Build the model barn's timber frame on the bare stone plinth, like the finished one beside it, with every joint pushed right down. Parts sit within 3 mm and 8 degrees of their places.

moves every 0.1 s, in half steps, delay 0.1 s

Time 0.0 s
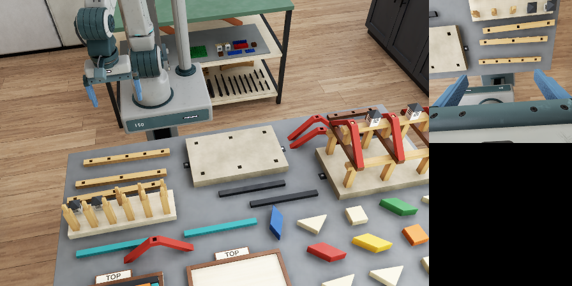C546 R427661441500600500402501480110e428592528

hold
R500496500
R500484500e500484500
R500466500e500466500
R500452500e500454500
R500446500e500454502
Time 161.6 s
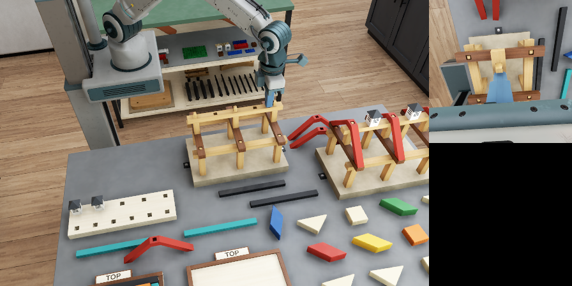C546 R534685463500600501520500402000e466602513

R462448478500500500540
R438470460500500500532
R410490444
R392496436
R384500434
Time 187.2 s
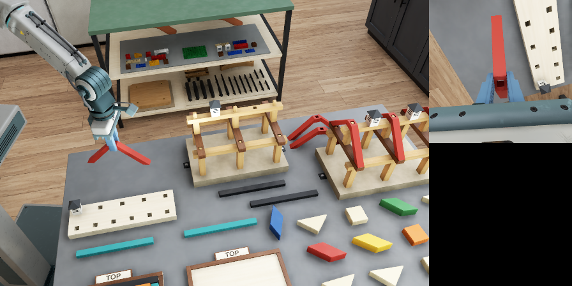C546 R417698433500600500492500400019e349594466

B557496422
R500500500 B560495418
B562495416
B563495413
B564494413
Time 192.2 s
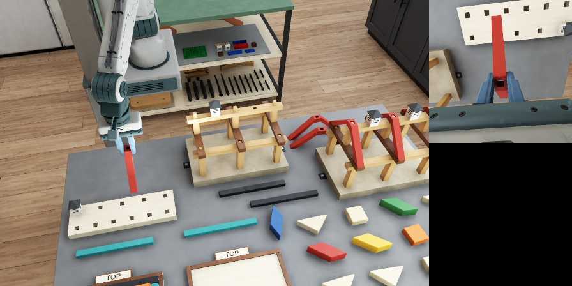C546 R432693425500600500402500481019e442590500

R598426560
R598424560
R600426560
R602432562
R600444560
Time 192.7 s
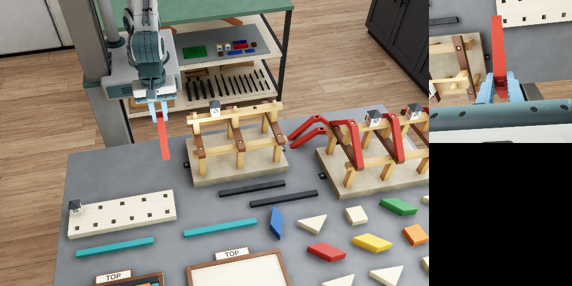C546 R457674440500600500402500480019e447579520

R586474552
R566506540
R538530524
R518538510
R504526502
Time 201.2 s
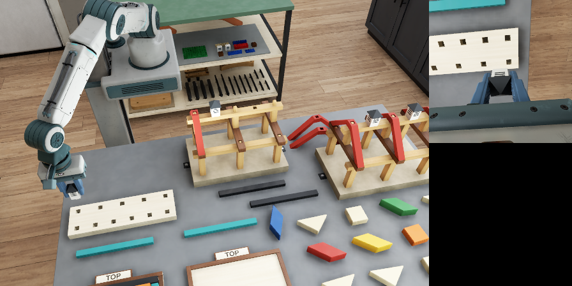C546 R395710399501600500402501480030e421617476

R620450504
R618450510
R618450512
R618450518
R618450522
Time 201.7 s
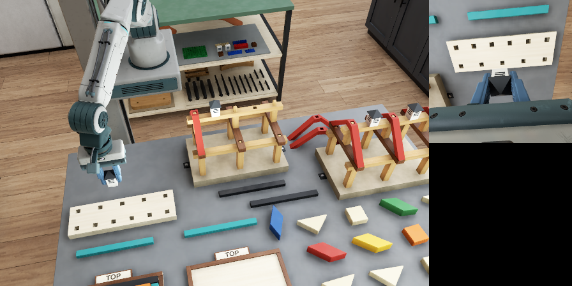C546 R425697401500600500402500480030e437607482

R616448528500502500500
R616450532
R614450536
R612450540
R610450546
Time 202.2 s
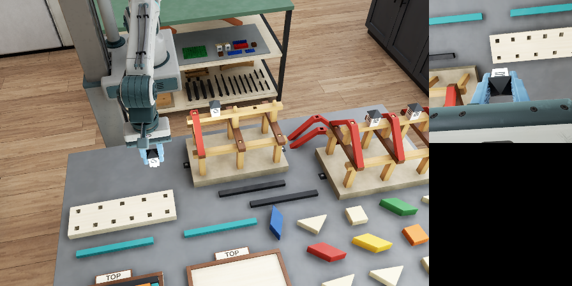C546 R455684408500600500402500480030e451600493

R608450552
R606452556
R604454560
R604464566
R604472570
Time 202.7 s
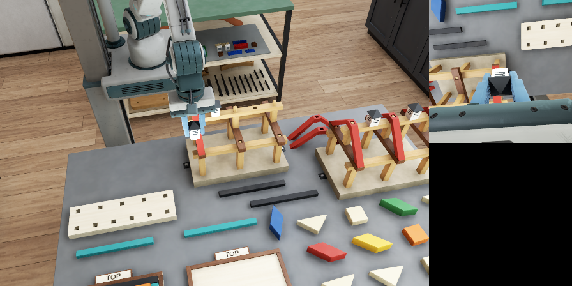C546 R480673420500600500402500480030e460593505

R602478576
R598478582502500500500
R594482588
R590488590
R580502588
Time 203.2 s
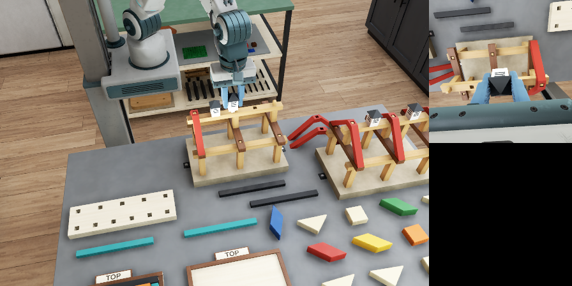C546 R509665442500600501402500480030e468589518

R568514580
R546524558
R528524534
R510516514
hold
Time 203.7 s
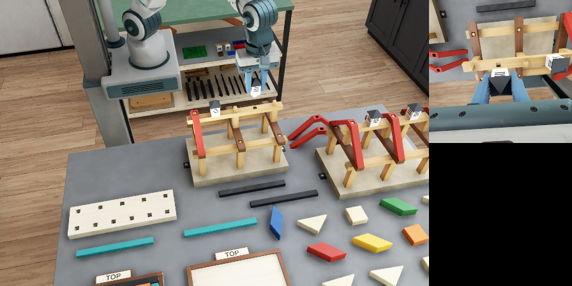C546 R524669460500600501402500480030e472587526

hold
hold
R500518500
R502534500
R502548502502500500500
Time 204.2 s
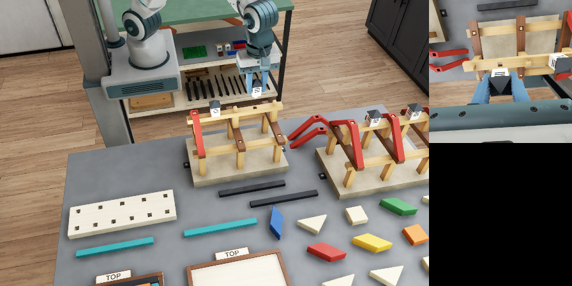C546 R524671460500600501402500480030e472587526

R502550502
R498546500
R498538500
R500532500
R500532500
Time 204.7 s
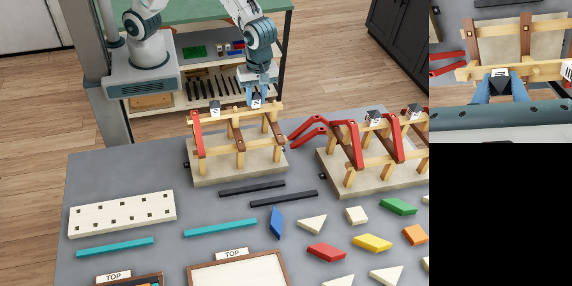C546 R524681461500600502402500480030e475590524

R500528500
R500520500
hold
hold
R500510502
R500502502
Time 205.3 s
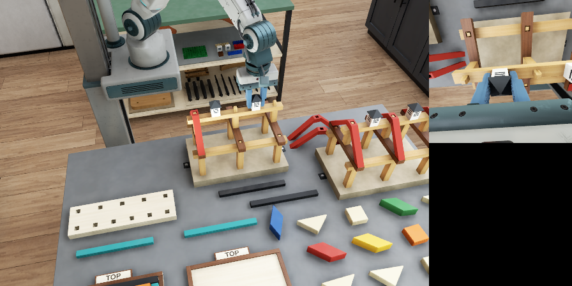C546 R524684461500600501402501480030e475590524

R500500502
R500500500502500500517
hold
R500500500500500500500
hold
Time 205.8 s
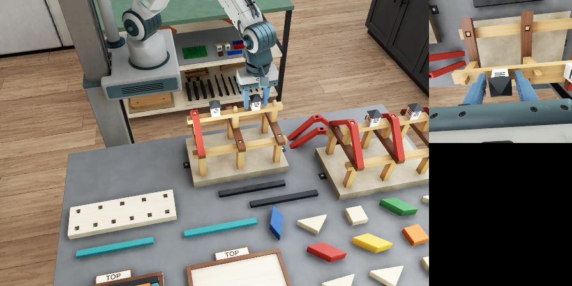C546 R524684460500600502402501480047e475590524

R500496502
R500482500
R500466500
R500448500
R502440502500498500500
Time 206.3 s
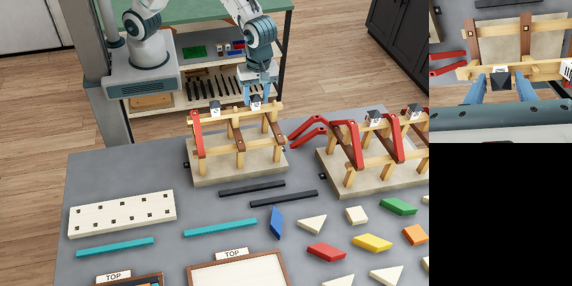C546 R524679461500600502402501480047e474589525

R512438504500490500500
R524446510500480500487
R548468520500462500500
R568490530500446500500
R584512536500434500500
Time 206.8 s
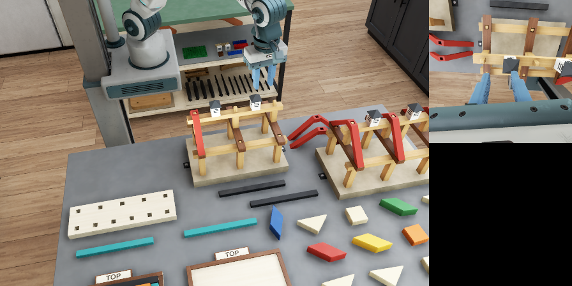C546 R531667464500600502408501461034e473588526

R588524536500430498500
R586546536500428498500
R586564536500428498500
R586578538498430500500
R588582538498430498500
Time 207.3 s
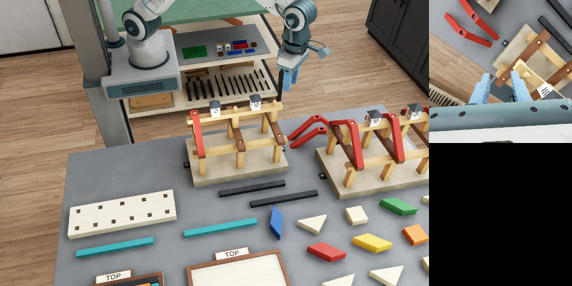C546 R553677473500600502448502414034e483596524

R588586538500428498500
R586588536500430498500
R584586534498432500500
R578578532498436498500
R558560526500452498500
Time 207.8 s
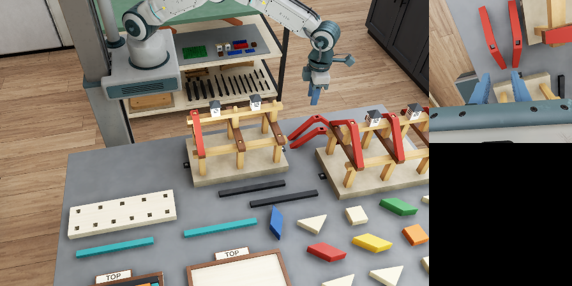C546 R575699482500600501508501400034e498615521

R536540516500470498500
R518518508500486500500
R506504502
hold
R498498498500500498500
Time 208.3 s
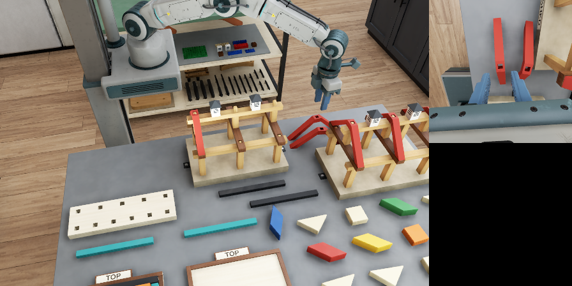C546 R582707486500600501528501404034e504626520

hold
hold
R500518502
R500540502
R500568504
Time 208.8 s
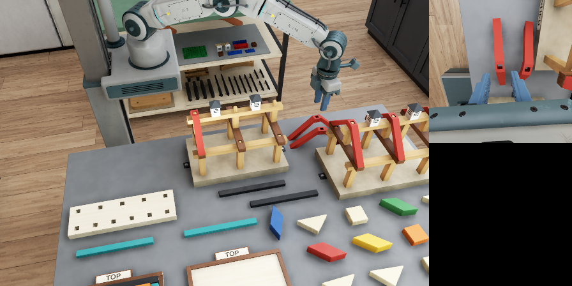C546 R582709486501600501528501404034e504626520

R502578502
R500568502
R500542500
R500518500
hold
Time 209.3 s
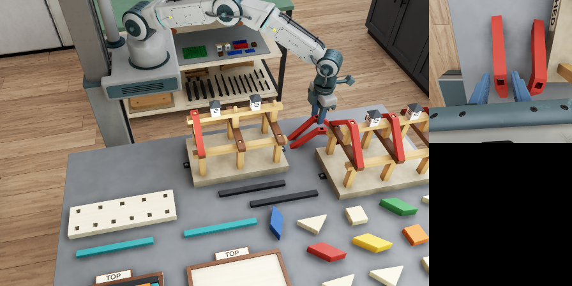C546 R582724486501600501528501404034e507633519

hold
R500498500500500500466
hold
hold
hold
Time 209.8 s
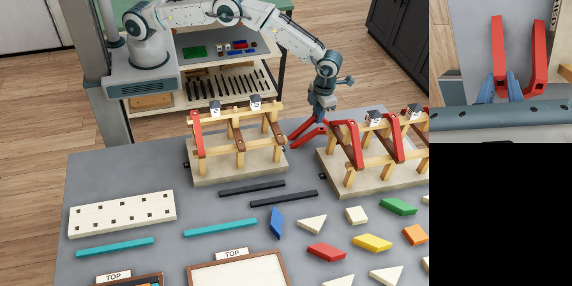C546 R582724486501600501528501404019e507633519

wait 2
R500484500
R500464500
R500430500
R496402500500504500500
R488382494500514500500
R474378488500528500500
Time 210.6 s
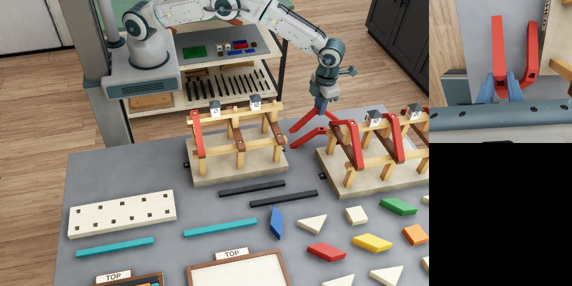C546 R582711486501600501527501404019e505627520

R460380480500542502500
R450384476500552502500
R446392472500560500500
R442402470500564500500
R440428470500566500500
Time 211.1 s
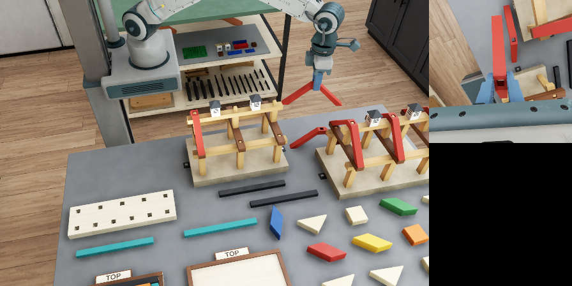C546 R572681481501600500489500401019e495610523

R442458470500564502500
R442478470500564500500
R442486470500566500500
R440488470500566500500
R440490470500566500500
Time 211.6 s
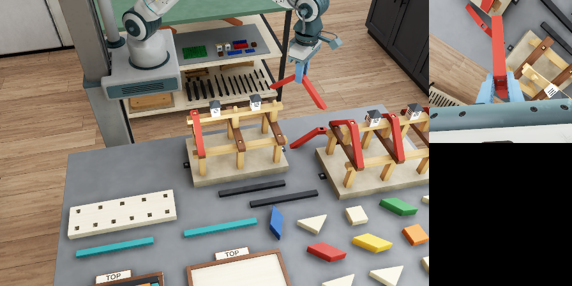C546 R557670473501600500435500424019e486598525

R442490470500566500500
R442490472500562500500
R452500476500552500500
R464512482500540500500
R480526490500524500500
